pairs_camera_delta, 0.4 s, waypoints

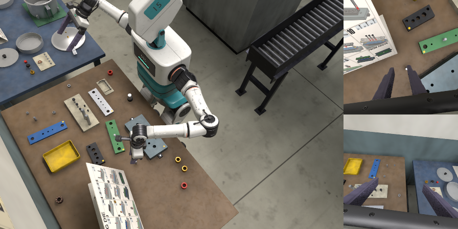R -550 -381 1433, -64 65 41, -50 -76 41, 128. L -196 215 1388, -24 53 81, -18 -85 50, 36. Base. Camera 1453, 7 -51 -86

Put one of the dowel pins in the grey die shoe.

R: position x=+0 y=+0 z=+0 | L: position x=+6 y=+26 z=+85 rotation rx=+1.2 ry=+9.8 rz=-2.0 | base forward=+0 left=+0 turn_left=+0.0
